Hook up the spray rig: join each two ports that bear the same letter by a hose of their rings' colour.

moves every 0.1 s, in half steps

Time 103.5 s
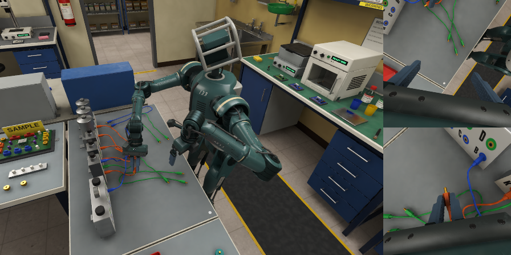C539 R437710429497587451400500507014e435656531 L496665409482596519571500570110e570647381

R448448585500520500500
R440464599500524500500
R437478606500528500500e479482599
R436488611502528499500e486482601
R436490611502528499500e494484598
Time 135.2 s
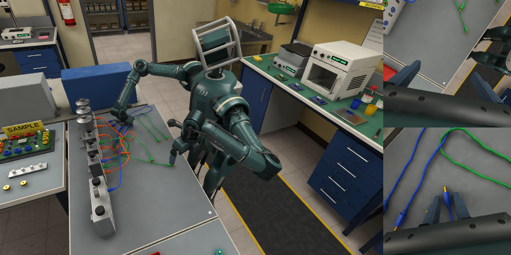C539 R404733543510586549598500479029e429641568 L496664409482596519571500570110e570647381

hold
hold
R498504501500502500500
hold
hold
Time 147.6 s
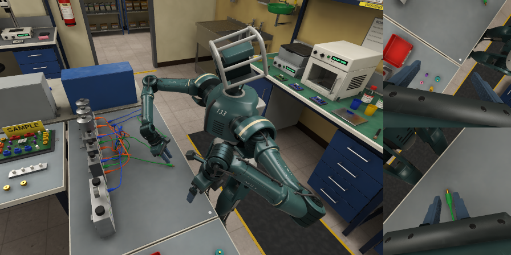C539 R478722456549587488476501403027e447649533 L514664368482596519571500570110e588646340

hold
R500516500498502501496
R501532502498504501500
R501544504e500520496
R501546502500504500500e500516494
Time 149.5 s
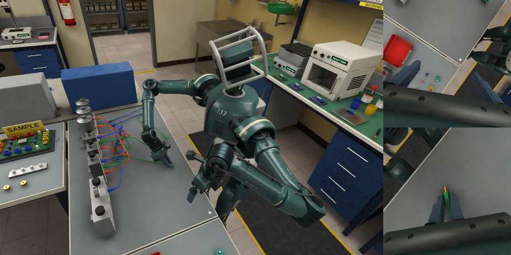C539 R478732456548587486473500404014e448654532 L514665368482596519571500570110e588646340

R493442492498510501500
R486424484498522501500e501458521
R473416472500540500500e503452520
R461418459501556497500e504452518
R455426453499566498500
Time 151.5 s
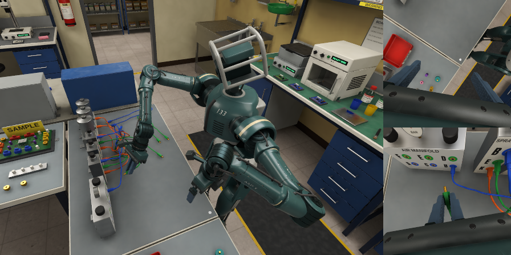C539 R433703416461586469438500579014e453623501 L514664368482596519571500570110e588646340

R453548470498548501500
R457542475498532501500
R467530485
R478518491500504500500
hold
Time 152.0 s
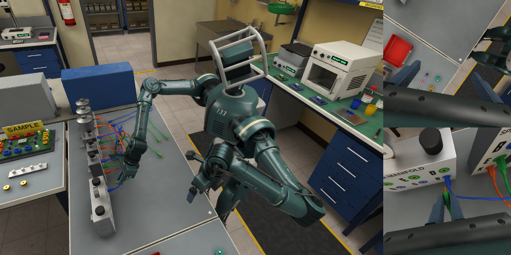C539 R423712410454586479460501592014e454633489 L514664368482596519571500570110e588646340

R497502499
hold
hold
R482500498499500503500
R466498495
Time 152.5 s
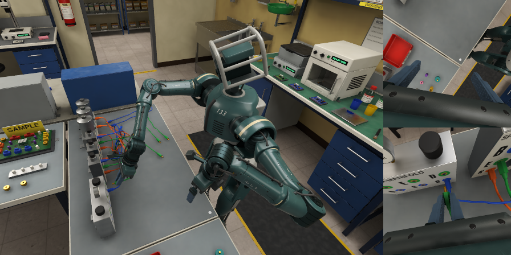C539 R420712410453586479460500592014e454633489 L514664368482596519571500570110e588646340

R466500493499500503500
R474500493
R480500492e505502490
R482498492e504504488
R481498490
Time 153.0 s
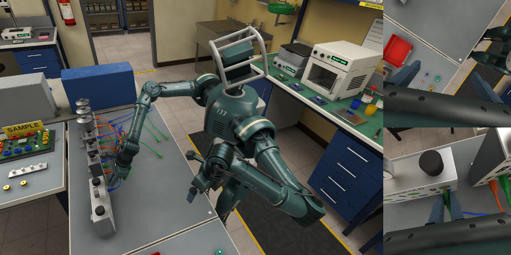C539 R414712408453585479460501592014e455636487 L514664368482596519571500570110e588646340

R479500491
R472502487496498508500
R467502486494496513500
R462500484500500500500
R460496483506504487500
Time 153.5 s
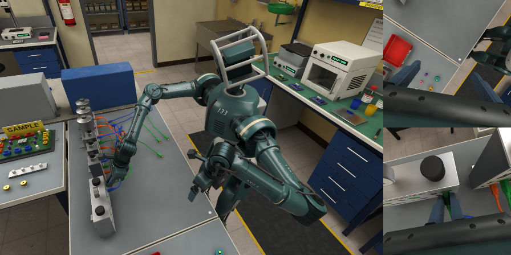C539 R412712407455587481460500592014e455639485 L515664369481596519571500570110e588646340

R460498483499504498500
R465502485489498517500
R480502492e496482508
R496500500493498509500
R500500500497500503500
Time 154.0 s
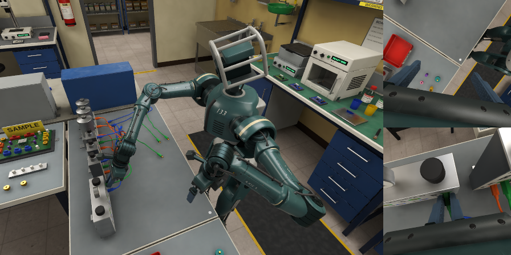C539 R411712407453586479460501592014e455637485 L514665368482596519571500570110e588646340

hold
hold
hold
R499500498500500500513
hold
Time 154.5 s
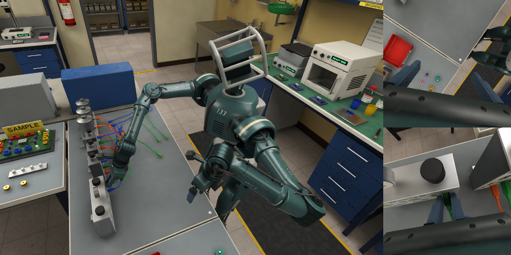C539 R411712407453586479460501592021e455637486 L514664368482596519571500570110e588646340

hold
R503500501
R508488504
R513474506
R526452512
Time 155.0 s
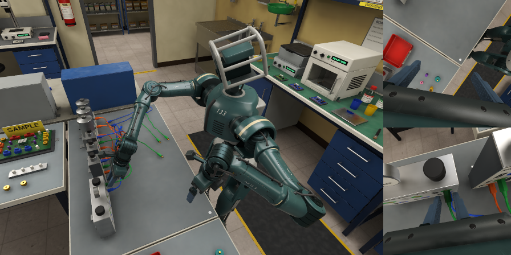C539 R413709408453586479460501592027e455635487 L514664368482596519571500570110e588646340

R541438519
R559434527e504432535
R571442531e508434533
R564458528e508450527
R546474519e506468517
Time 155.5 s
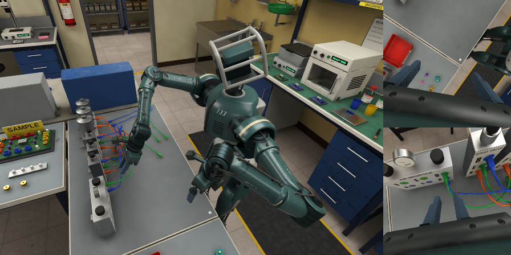C539 R429694414453585479460501592027e456620495 L514664368482596519571500570110e588646340

R523490511
hold
hold
hold
hold
B500500501
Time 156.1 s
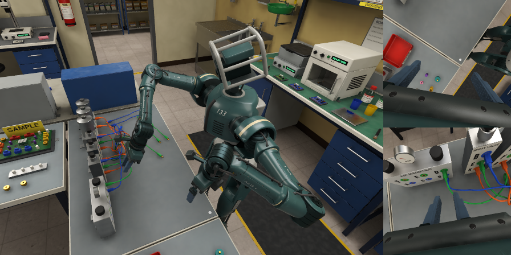C539 R430694415453586479460501592027e456618496 L514664368482596519571500570110e588647340

B501505509
B503513522
B506522536
B507527543
B506526543
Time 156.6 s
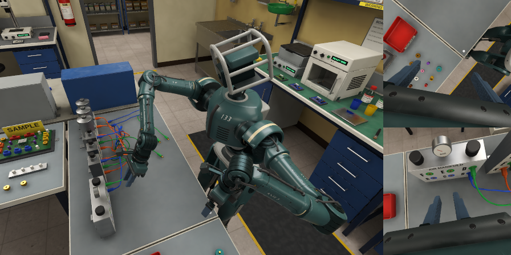C539 R439694392455586474450500587027e456618479 L527665354480596517564500577110e601646335

B505521535
B503512521
hold
hold
hold
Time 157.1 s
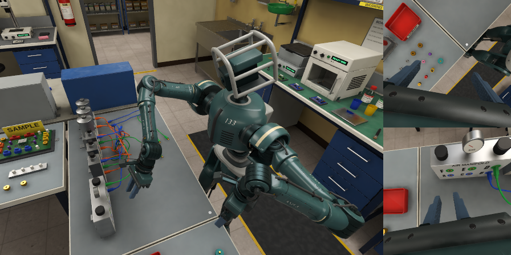C539 R444694382457586472446501584027e457618466 L534664349479596516560500580110e612646333

hold
hold
hold
hold
R494500517500506500500
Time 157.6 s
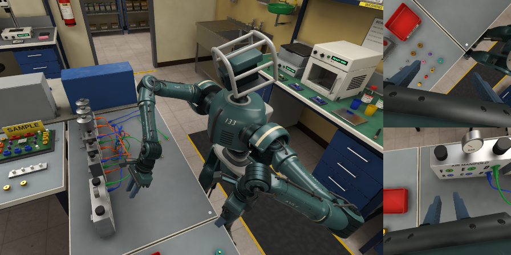C539 R444694383457586472446501584027e457618466 L534664349479596516560500580110e612647333

R485502540500516500500
R471504572500528500500
R463504597500538500500e486482550
R457504614500546500500e486480561
R455506621500550500500
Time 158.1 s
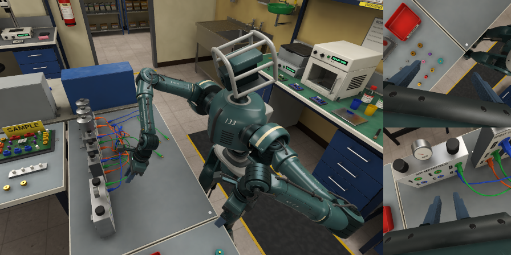C539 R435695405450586486475501597027e454614477 L534665349479596516560500580110e612647333

R454508624502550499500e473510578
R455506625502550499500e473520582
R456508625502550499500e474530586
R456506625500550500500e481528588
R456506625500550500500e486536588
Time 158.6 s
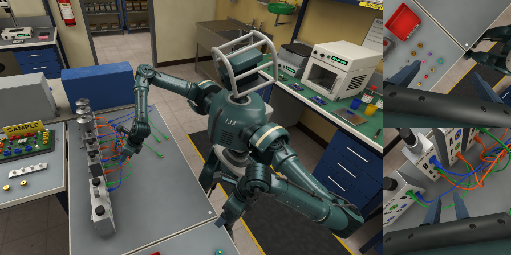C539 R423696438450586509520501598027e448619499 L534664349479596516560500580110e612646333

R458506622502550499500
R459506621502550499500e498538586
R458506624500550500500e505536588
R459506626500550500500e511530583
R458506624502550499500e516520573
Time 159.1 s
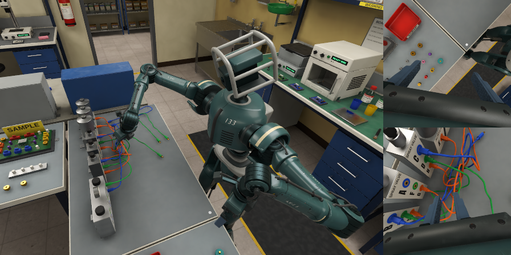C539 R412698470460586530561501579027e448628522 L534664349479596516560500580110e612646333

R459506621502550499500e517532568
R461506619500550500500
R461506621500550500500
R461504621500550500500
R461504621503548501500
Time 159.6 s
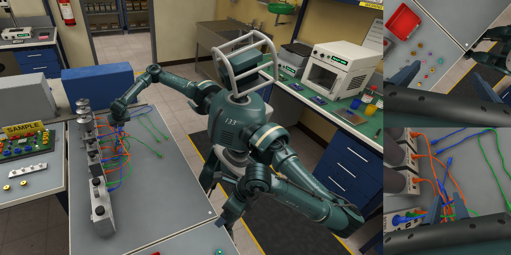C539 R402699502478587544590500544027e453635538 L534664349479596516560500580110e612646333

R463508618503548501500
R465518613500546500500e509512518
R467530606500544500500
R468548593501538502500
R475560577501532502500
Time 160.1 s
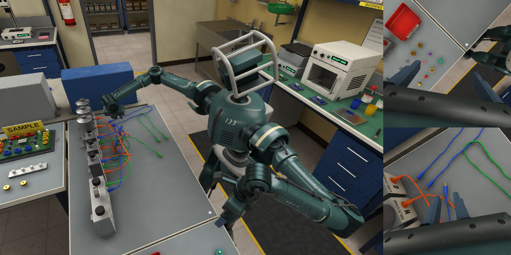C539 R393708529497587550600500506027e455640542 L534664349479596516560500580110e612646333

R482554556501524502500
R487538535500514500500
R493520515500506500500
hold
hold
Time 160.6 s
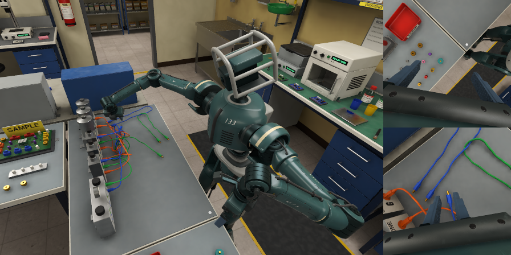C539 R390715536502587550600500497027e453643540 L534664349479596516560500580110e612646333

hold
R500516500500500500496
R499534498
R499554498
R497562497501498502500
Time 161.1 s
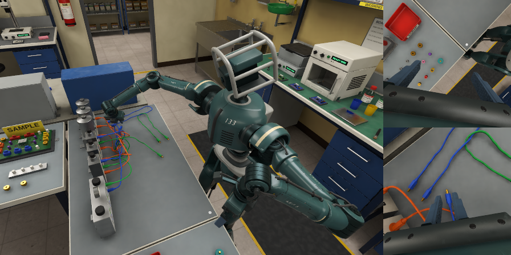C539 R390723536502587550600500497023e452646538 L534664349479596516560500580110e612646333

R497560499
R499552498
R500540500
R500528500
hold
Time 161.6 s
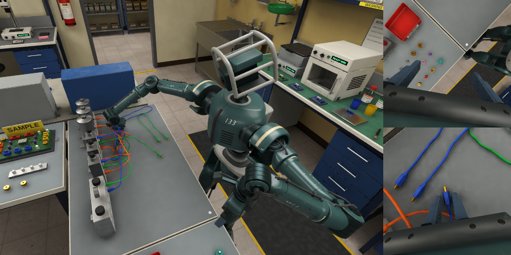C539 R390733535501586550600500497023e450651535 L534664349479596516560500580110e612646333

R500504500
hold
R500504500500500500477
hold
hold
hold
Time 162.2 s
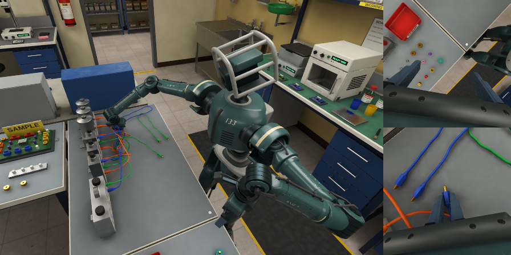C539 R390733535501586550600500497014e450651534 L534665349479596516560500580110e612646333

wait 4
R500488500
R500468500
R500442500
R503424497
R513414489502496499500
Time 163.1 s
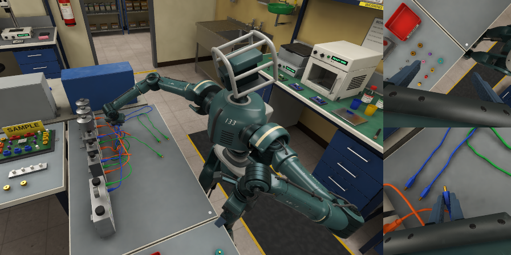C539 R390723535500587550600501498014e452647539 L534664349479596516560500580110e612646333

R527414480502488499500
R550422467502478499500e535470549
R569434451499470498500e538480550
R583454437499464498500
R591474430499460498500
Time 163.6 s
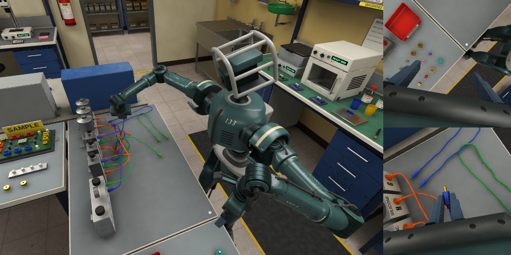C539 R404704525489586550598501519014e461642551 L534665349479596516560500580110e612647333

R593490423501456497500
R593498417499454498500
R590502409499454498500
R586504402499452496500e478488476
R578504394500450496500e461476452
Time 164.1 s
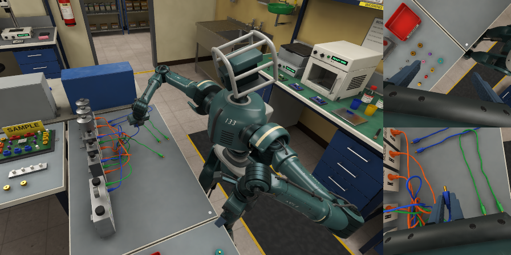C539 R428702503470586541582501557014e462642552 L534664349479596516560500580110e612646333

R573504390501448497500e452470433
R562502384499448498500
R551502377499448498500
R538502371499448498500
R528502368499448498500e460480385
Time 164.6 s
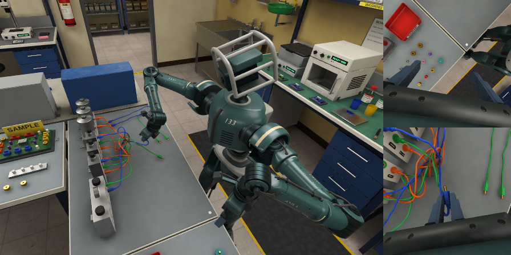C539 R443703473454586525547500588014e448636528 L534664349479597516560500580110e612647333

R517500372499452496500e473480393
R508500382497456499500e484486406
R502500408497466499500
R501500438497478499500
R501500468497490499500
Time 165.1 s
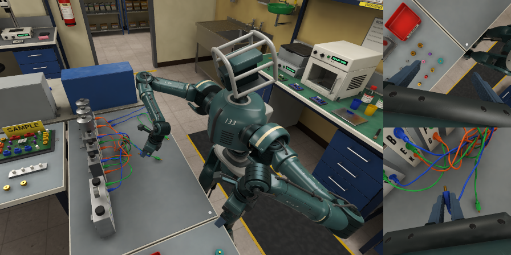C539 R445703446450586508515499599014e444633507 L534665349479597516560500580110e612647333

hold
hold
R500498500500500500500
hold
hold
hold
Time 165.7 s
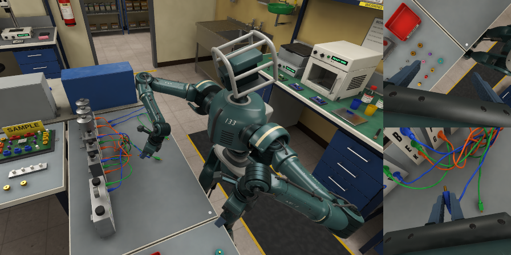C539 R445703445449586507513500599014e444633506 L534664349479596516560500580110e612647333

R498498484499494498500
R494498462499488498500
R486498428500478500500
R481498403500470500500
R480498388499464498500e502498437
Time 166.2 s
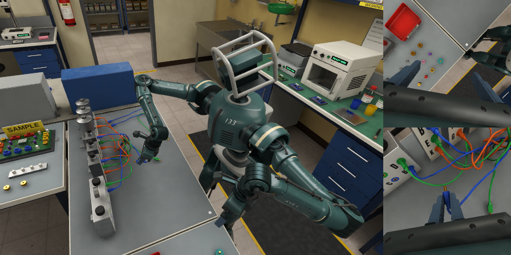C539 R442703431449586500498499600014e444633498 L534664349479597516560500580110e612647333

R481496392497464499500e506498440
R484496416497472499500e506498457
R490498444498482501500
R496498472498490501500
R500498489
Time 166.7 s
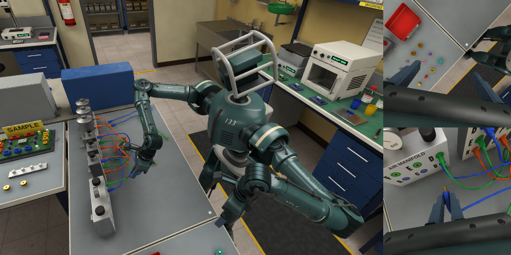C539 R439702413451586489477499597014e445633487 L534664349479597516560500580110e612647333

hold
hold
R499510492500498500500
R497524480499496498500
R494546462499490498500
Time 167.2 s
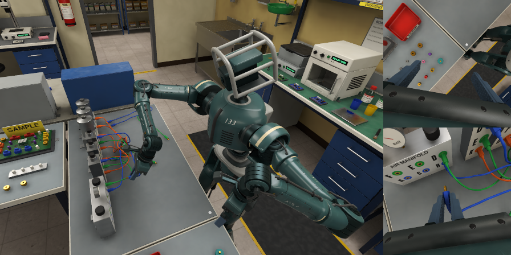C539 R438704411451586488474499597014e445634486 L534664349479596516560500580110e612647333

R491562446498484501500
R486570439498482501500
R480570441497484499500e508542459
R476558453497488499500
R475542467498492501500
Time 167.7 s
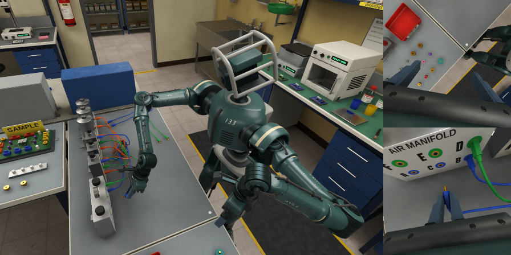C539 R434721397454587481462500592014e447645475 L534664349479597516560500580110e612646333

R479526478
R484514487
R492506495
R497502497
hold
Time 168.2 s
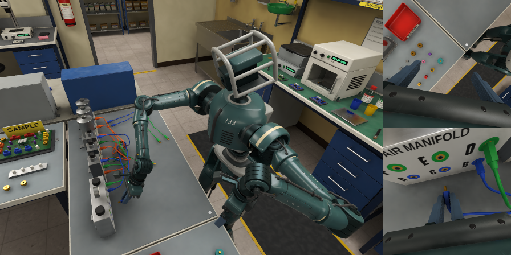C539 R430724394454586480460500592014e447648473 L534664349479596516560500580110e612646333

hold
R482496498496500506500
R464494496493500511500
R462496495495500508500
R471498491
